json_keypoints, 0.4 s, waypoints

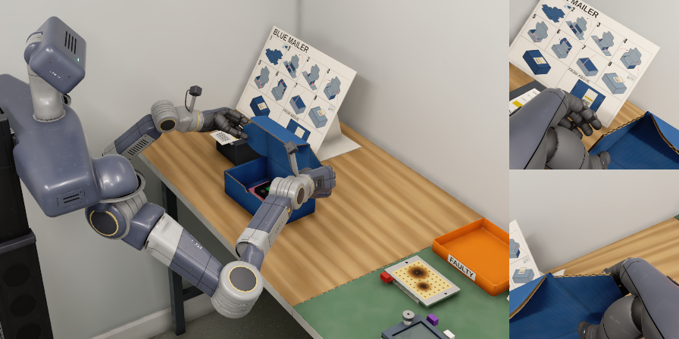R 645 -122 138, 30 85 -44, 94 -34 0, 31, tips 15 24 125, 21 70 126, 4 70 125, -12 74 122, -28 73 109. L 601 124 153, 60 -66 -46, -74 -67 0, 29, tips 15 -25 124, 21 -69 126, 4 -68 125, -13 -69 122, -28 -71 109. Base. Camera -377 -1495 1221, 45 72 -53, 85 -53 0
{"right": {"points": [609.3, -223.6, 190.5, 621.3, -113.5, 137.7, 669.4, -130.6, 137.6], "thumb": [15.3, 24.1, 124.7], "index": [20.9, 70.1, 125.9], "middle": [4.4, 70.4, 125.5], "ring": [-12.3, 73.6, 121.6], "little": [-27.7, 72.9, 109.3]}, "left": {"points": [529.2, 202.9, 207.9, 583.0, 107.5, 153.3, 619.1, 140.3, 153.3], "thumb": [14.9, -24.8, 124.2], "index": [20.8, -68.8, 125.7], "middle": [3.8, -68.4, 125.3], "ring": [-12.9, -69.1, 121.5], "little": [-27.7, -70.9, 109.2]}, "base": [0.0, 0.0, 0.000]}

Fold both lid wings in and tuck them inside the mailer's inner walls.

{"right": {"points": [632.8, -261.7, 234.1, 626.9, -154.9, 174.1, 677.4, -164.5, 174.1], "thumb": [15.5, 24.1, 124.7], "index": [20.9, 70.2, 125.9], "middle": [4.4, 70.3, 125.5], "ring": [-12.3, 71.6, 121.7], "little": [-27.1, 73.2, 108.5]}, "left": {"points": [545.4, 200.5, 229.1, 589.7, 101.3, 172.6, 628.6, 130.7, 172.7], "thumb": [14.9, -24.9, 124.2], "index": [21.6, -68.9, 125.6], "middle": [3.9, -68.5, 125.3], "ring": [-12.9, -68.9, 121.6], "little": [-27.7, -71.1, 109.1]}, "base": [0.1, 0.0, 0.000]}
